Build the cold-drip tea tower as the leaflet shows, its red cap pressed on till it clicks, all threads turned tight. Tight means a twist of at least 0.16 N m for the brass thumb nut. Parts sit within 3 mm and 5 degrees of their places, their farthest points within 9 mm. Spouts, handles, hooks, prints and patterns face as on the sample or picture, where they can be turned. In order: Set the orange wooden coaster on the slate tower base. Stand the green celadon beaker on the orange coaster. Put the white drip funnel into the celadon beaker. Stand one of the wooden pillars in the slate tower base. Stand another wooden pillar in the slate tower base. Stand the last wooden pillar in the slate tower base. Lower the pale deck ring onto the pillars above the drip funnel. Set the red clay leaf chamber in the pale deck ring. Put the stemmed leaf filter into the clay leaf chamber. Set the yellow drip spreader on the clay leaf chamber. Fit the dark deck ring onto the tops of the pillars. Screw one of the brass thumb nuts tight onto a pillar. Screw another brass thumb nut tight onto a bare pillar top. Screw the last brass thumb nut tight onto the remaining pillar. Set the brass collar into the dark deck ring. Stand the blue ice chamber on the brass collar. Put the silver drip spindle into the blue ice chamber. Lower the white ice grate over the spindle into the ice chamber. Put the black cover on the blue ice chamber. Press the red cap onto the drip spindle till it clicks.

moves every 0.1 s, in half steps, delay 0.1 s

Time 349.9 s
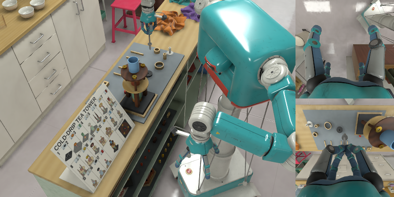C547 R489733584500600501406500466001t500493622i506500623m500507623r491500623e519686646 L531727392501600500466500594126t500573623i573500623m500427623r427500623e598691372

R463444414m498478484e399530422
R463444414m498478484e417492421
R462444416m498478484e431466418
R461444418m498478483r524500482e445450420
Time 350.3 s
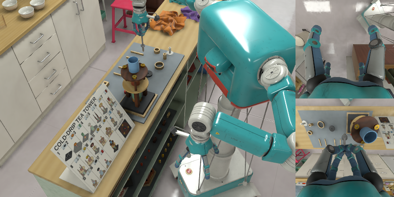C547 R482722568500600501406500466001t500493622i506500623m500507623r491500623e503689634 L531727391501600501466500594126t500573623i573500623m500427623r427500623e598691372

R461448418m498478483e456444420
R462458421500500500500t499515490m498478484e465448424
R476492444t499515490m498478484r524500483e480466450
R490522474t499515490m498478484e492492479
